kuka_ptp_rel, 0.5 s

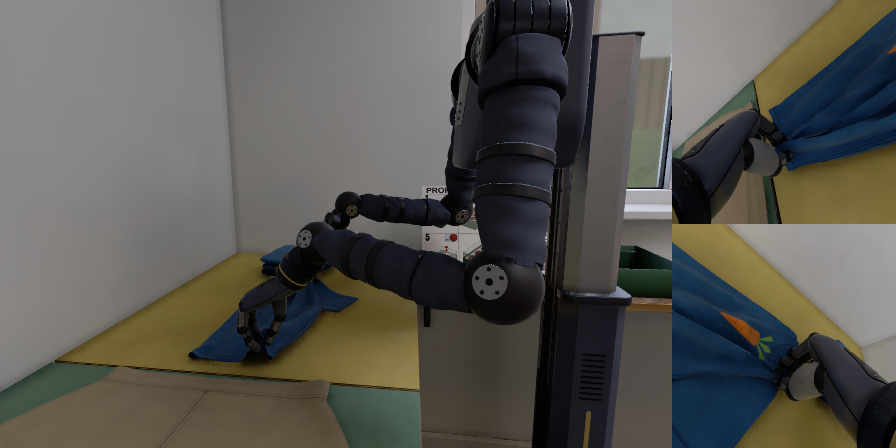R joints 2 21 -22 105 3 -64 28, 488 -190 850, 2 0 -100, 100 1 2, 0, tips 16 39 123, 22 54 126, 3 52 124, -13 47 122, -28 49 110. L joints 3 22 -28 104 -2 -63 37, 481 168 839, 4 0 -100, -100 -2 -4, 0, tips 15 -42 122, 18 -57 124, 5 -55 124, -12 -52 121, -27 -54 109. Torso joints 826. Base. Camera 203 848 1183, 19 -97 -17, -98 -19 -2

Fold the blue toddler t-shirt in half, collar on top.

R: PTP_REL {A1 4.75, A2 -0.50, A3 0.62, A4 0.76, A5 1.04, A6 -2.71, A7 -1.08}
R: SET_thumb({thumb_x -0.3, thumb_y 1.2, thumb_z -0.8})
R: SET_index({index_x -0.9, index_y -1.1, index_z -1.4})
R: SET_middle({middle_x 0.7, middle_y -1.1, middle_z -0.1})
L: PTP_REL {A1 3.50, A2 -0.43, A3 0.63, A4 0.21, A5 1.15, A6 -1.85, A7 -1.33}
